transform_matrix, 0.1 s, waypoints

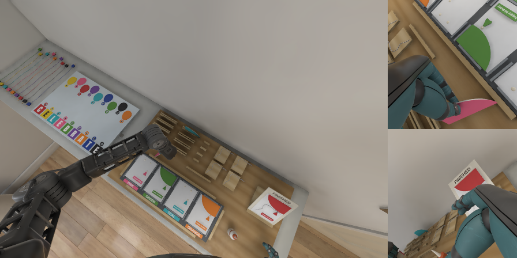R -23 -251 145, 63 76 -13, 77 -64 -1, 96, tips 16 -12 123, 24 106 124, 6 106 126, -10 40 66. L 393 162 93, 32 35 -88, 50 73 47, 0, tips 15 -41 125, 16 -55 126, 7 -44 68, -10 -41 61. Base. Head 3 69. Camera 216 2 874, 36 2 -93, 4 -100 0
right matrix: 0.096 0.768 0.634 -0.023 0.094 -0.641 0.762 -0.251 0.991 -0.013 -0.133 0.145; gripper: 0.096; thumb: 0.016 -0.012 0.123; index: 0.024 0.106 0.124; middle: 0.006 0.106 0.126; ring: -0.010 0.040 0.066
left matrix: -0.804 0.500 0.322 0.393 0.592 0.726 0.349 0.162 -0.059 0.472 -0.880 0.093; gripper: 0.000; thumb: 0.015 -0.041 0.125; index: 0.016 -0.055 0.126; middle: 0.007 -0.044 0.068; ring: -0.010 -0.041 0.061
base: 0.000 0.000 0.000
head: 0.045 1.201

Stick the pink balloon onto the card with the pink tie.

right matrix: 0.096 0.767 0.634 -0.024 0.094 -0.641 0.762 -0.250 0.991 -0.013 -0.133 0.144; thumb: 0.015 -0.012 0.123; middle: 0.006 0.106 0.125; ring: -0.010 0.040 0.064
left matrix: -0.394 0.715 0.578 0.361 0.916 0.361 0.177 0.200 -0.082 0.599 -0.796 0.093; thumb: 0.015 -0.047 0.123; index: 0.017 -0.049 0.124
head: 0.043 1.201
